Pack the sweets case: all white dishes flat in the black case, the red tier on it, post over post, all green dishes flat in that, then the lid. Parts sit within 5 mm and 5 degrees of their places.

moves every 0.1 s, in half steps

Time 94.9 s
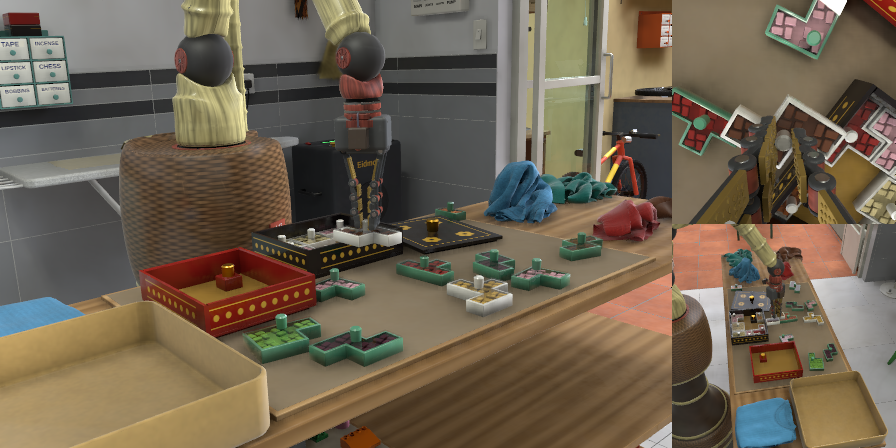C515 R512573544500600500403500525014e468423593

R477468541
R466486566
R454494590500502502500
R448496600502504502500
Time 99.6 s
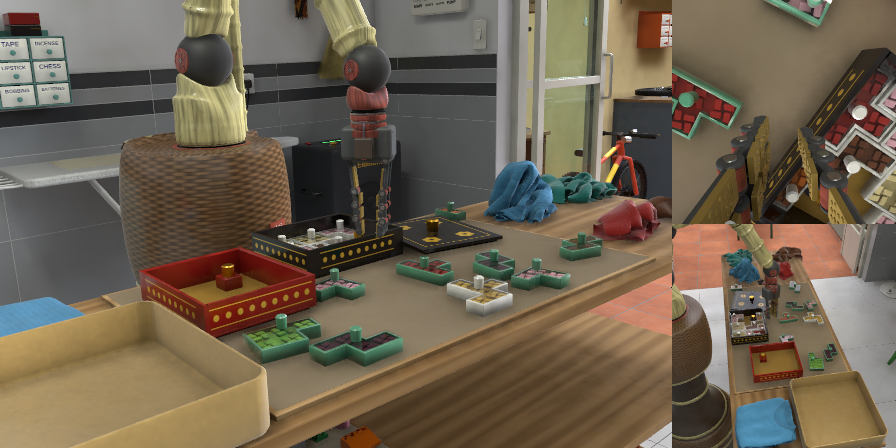C515 R517579550500600501403499525027e473426593

R595496392498494498500
R596496394498494498500
R598496394498494498500
R596498394
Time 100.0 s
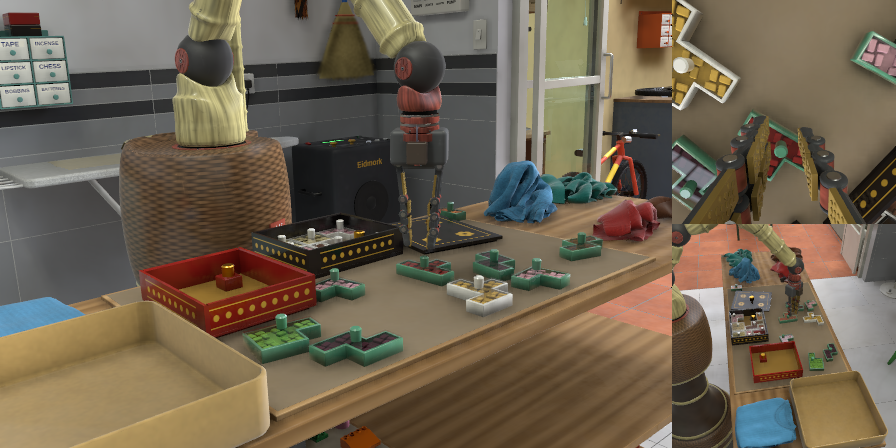C515 R537579527499600501402499521027e484439582

R588502404497496496500
R574504419497496496500
R552504443
R532504465
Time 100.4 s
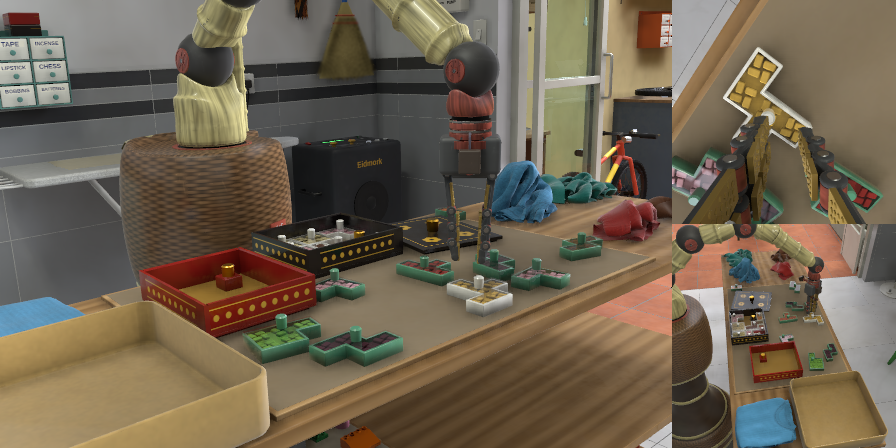C515 R553580509499600501402499519027e491454573

R513500485
hold
R498496502
hold
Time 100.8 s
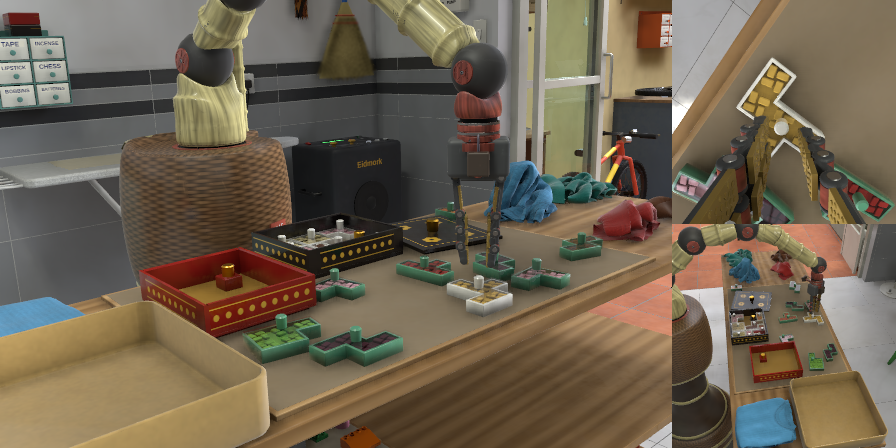C515 R555580507500600500402500519027e492456572

R500500502
R500506502500498500500
R503514504
R501522504
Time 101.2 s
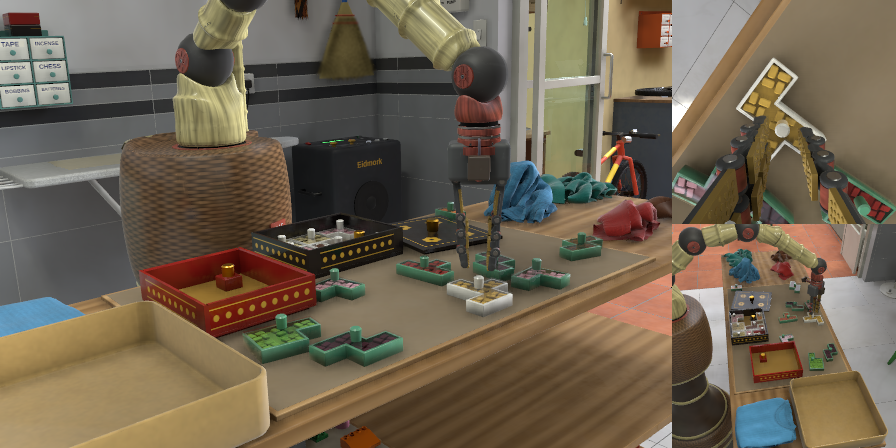C515 R555582507500600500402500518027e493457571

R500526502
R498526502
R498522502
R500512502
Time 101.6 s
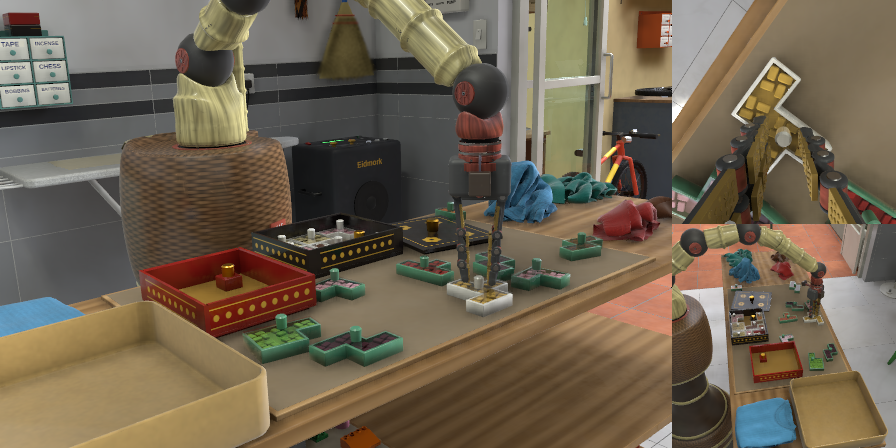C515 R555588507500600500402500518027e494461570

R500504502
R499500504
hold
R498496502500500500473
